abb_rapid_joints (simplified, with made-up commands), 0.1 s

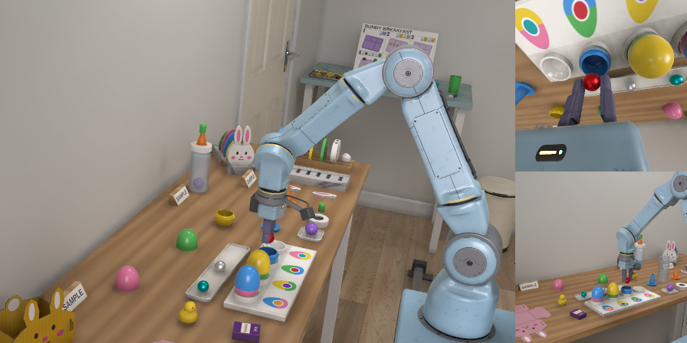R joints 6 24 12 115 -20 49 -1, 500 26 86, 0 0 -100, 3 100 0, 24. Torso joints 478. Base. Camera 210 1391 750, 22 -91 -34, -96 -27 10
MoveAbsJ [6.3,24.1,12.1,114.9,-20.0,48.6,-1.0], v10, fine, tool0;
g_MoveTo 24.1;
Set_torso [478.3];
Set_base [0.0,0.0,0.0];

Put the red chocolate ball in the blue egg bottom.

MoveAbsJ [5.6,25.4,11.9,115.8,-19.8,46.2,0.5], v60, fine, tool0;
g_MoveTo 23.5;
Set_base [0.0,-0.2,0.0];
